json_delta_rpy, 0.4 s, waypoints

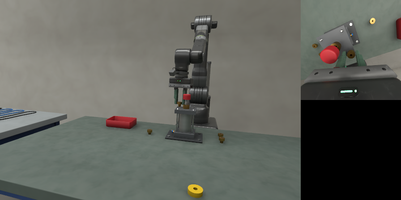R 382 -81 166, 0 0 -100, -28 -96 0, 30. Base. Camera 1301 32 300, -95 -28 -14, -28 96 3

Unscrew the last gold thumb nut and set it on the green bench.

{"arm": {"position": {"x": 0.3, "y": -0.4, "z": 0.4}, "rotation": {"roll": 0.3, "pitch": -0.3, "yaw": -55.9}}, "base": {"forward": -0.2, "left": -0.1, "turn_left": 0.0}}
